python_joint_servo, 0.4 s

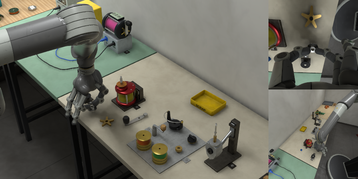R joints 55 74 51 109 110 -57 82, 538 -100 32, 0 0 -100, -94 35 0, 12, tips 0 -20 158, 30 99 174, 0 15 160, -30 94 176. Torso joints 896. Camera -539 -1030 1159, 67 45 -60, 53 -85 -4
arm.servo_j([0.952, 1.290, 0.895, 1.901, 1.928, -0.995, 1.433])
arm.gripper.move(0.012)
arm.move_thumb(0.000, -0.020, 0.158)
arm.move_index(0.030, 0.099, 0.174)
arm.move_middle(0.000, 0.015, 0.160)
arm.move_ring(-0.030, 0.094, 0.176)
torso.move(0.896)

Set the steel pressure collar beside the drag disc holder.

arm.servo_j([0.940, 1.326, 0.870, 1.887, 1.880, -0.975, 1.450])
arm.gripper.move(0.000)
arm.move_thumb(0.000, -0.013, 0.154)
arm.move_index(0.030, 0.095, 0.177)
arm.move_middle(0.000, 0.004, 0.154)
arm.move_ring(-0.030, 0.095, 0.176)
